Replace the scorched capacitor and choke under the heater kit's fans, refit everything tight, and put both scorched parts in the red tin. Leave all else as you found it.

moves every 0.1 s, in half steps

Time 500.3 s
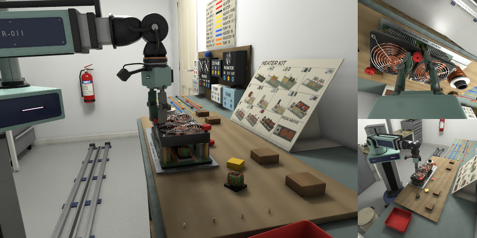C514 R486537417500600500439500579031e461480414

R500500500500468500500
R500500500500392500500
R500500500500356498500
R500500500500342498500
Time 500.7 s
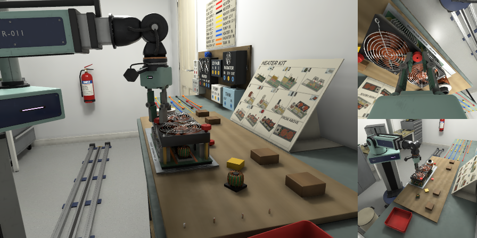C514 R486537417500600500416500555022e461480414

R500500500500338500495
R500500500500338500500
R500500500500338500500
R500500500500338500500
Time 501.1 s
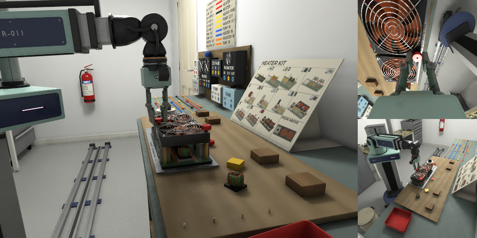C514 R486536417500600500409500459022e461480413

R500500500500336500500
R500500500500336500500
R500500500500336500500
R500500500500336500500
